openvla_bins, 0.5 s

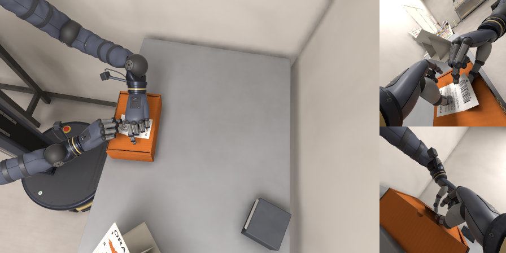R -241 -2 899, 77 -13 63, 47 -55 -69, 15, tips 16 24 124, 16 64 126, 6 44 72, -10 40 65, -21 39 58. L -185 18 892, -1 69 72, -1 -72 69, 46, tips 15 -5 124, 15 -89 126, 6 -44 74, -10 -40 66, -22 -39 59. Base. Camera 1732, 2 -41 -91

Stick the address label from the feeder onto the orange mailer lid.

124 129 127 128 128 128 27 128 131 129 128 128 128 128 128 129 128 128 128 128 128 129 128 128 128 128 128 128 139 129 129 128 128 128 128 128 128 128 128 128 128 128 128 128 128 128 128
